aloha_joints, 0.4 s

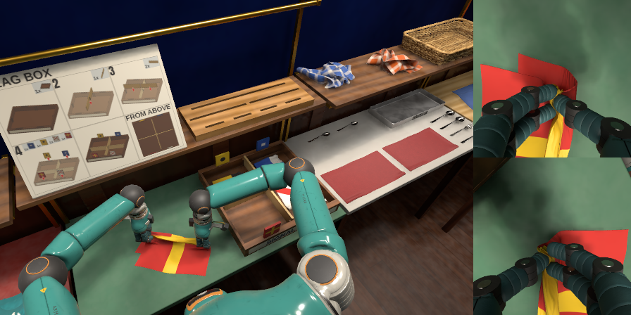R joints 91 52 -83 109 83 -76 -68, 433 -110 829, 0 1 -100, -82 57 1, 0, tips 0 -12 145, 12 3 146, -12 1 147. L joints 94 35 -79 73 86 -79 -156, 551 61 829, 1 0 -100, 83 -56 1, 0, tips 0 10 145, 12 -3 146, -12 -2 147. Torso joints 453. Base. Camera -77 63 1795, 61 -35 -71, -48 -88 2
[1.634, 0.605, -1.386, 1.280, 1.497, -1.377, -2.717, 0.00, 0.000, 0.010, 0.145, 0.012, -0.003, 0.146, -0.012, -0.002, 0.147, 1.583, 0.905, -1.446, 1.894, 1.440, -1.329, -1.192, 0.00, 0.000, -0.012, 0.145, 0.012, 0.003, 0.146, -0.012, 0.001, 0.147, 0.453, 0.000, 0.000, 0.000]

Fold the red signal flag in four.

[1.667, 0.787, -1.332, 1.646, 1.542, -1.472, -2.396, 0.00, 0.000, 0.002, 0.142, 0.012, 0.003, 0.144, -0.012, 0.005, 0.144, 1.657, 0.962, -1.381, 2.059, 1.539, -1.406, -1.211, 0.00, 0.000, -0.004, 0.142, 0.012, -0.001, 0.144, -0.012, -0.006, 0.144, 0.453, 0.000, 0.000, 0.000]
